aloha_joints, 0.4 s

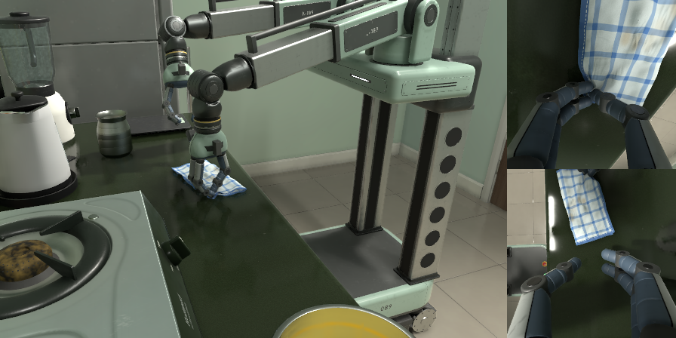R joints -13 86 199 25 -81 10, 651 78 118, 0 44 -90, 100 0 0, 28, tips 0 -23 145, 12 22 147, -12 22 147. L joints 15 79 214 0 -80 2, 650 326 16, -1 -1 -100, -96 -29 1, 0, tips 0 7 143, 12 -6 145, -12 -6 144. Torso joints 692. Camera 861 1181 462, -32 -86 -41, -94 35 0
[0.255, 1.379, 0.214, 0.005, -1.390, 0.039, 0.00, 0.000, 0.007, 0.143, 0.012, -0.006, 0.145, -0.012, -0.006, 0.144, -0.232, 1.501, 0.199, 0.444, -1.406, 0.180, 0.22, 0.000, -0.023, 0.145, 0.012, 0.022, 0.147, -0.012, 0.022, 0.147, 0.692]

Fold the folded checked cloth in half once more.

[0.255, 1.386, 0.212, 0.004, -1.398, 0.038, 0.00, 0.000, 0.002, 0.141, 0.012, -0.002, 0.143, -0.012, -0.002, 0.143, -0.232, 1.501, 0.199, 0.444, -1.407, 0.180, 0.23, 0.000, -0.023, 0.145, 0.012, 0.021, 0.147, -0.012, 0.022, 0.147, 0.691]
